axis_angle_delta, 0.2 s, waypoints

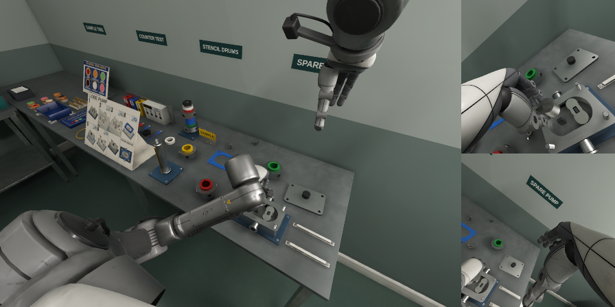R 558 73 508, 0 0 -100, 100 0 0, 104, tips 9 -10 133, 25 112 135, 7 113 135, -11 113 131. L 555 192 143, 1 1 -100, -100 0 -1, 22, tips 15 -31 134, 26 -69 136, 7 -69 135, -11 -46 60. Base. Head 31 41. Camera 128 45 720, 64 39 -66, 52 -85 0

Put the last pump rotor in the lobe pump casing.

right position: 0.0 0.0 0.0
left position: -0.5 -0.7 -3.3; rotation: -0.08 0.21 -0.97 1.2; gripper: 0.7; thumb: -0.2 -2.5 -0.9; index: -0.1 1.0 -0.3; middle: -0.1 1.3 -0.6; ring: 0.0 0.0 0.0
base: 0.0 0.0 0.0
